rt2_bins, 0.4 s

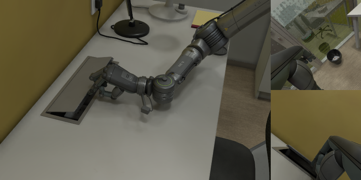R 504 -828 38, 17 -77 -61, 20 -58 79, 0, tips 25 52 96, 21 54 147, 7 52 89, -12 48 79, -26 46 71. L 728 267 202, 0 0 -100, -100 0 0, 114, tips 18 13 147, 25 -124 148, 5 -125 149, -15 -125 145, -33 -123 122. Camera 1297 -307 744, -73 -33 -59, -45 89 5

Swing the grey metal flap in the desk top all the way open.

0 130 118 146 170 133 128 255 128 128 128 128 130 128 128 128 128 128 128 128 128 128 128 128 128 128 128 128 128 0 128 128 128 128 128 128 128 128 128 128 128 128 128 128 128
